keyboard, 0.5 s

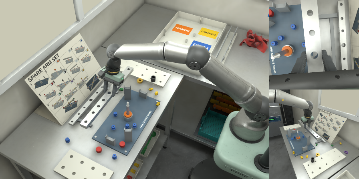R -120 944 863, -16 96 -21, -88 -4 48, 36. Camera 1089, 0 73 68, 100 0 0

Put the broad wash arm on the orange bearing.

> d80 r16 s43 k1 l1 x10
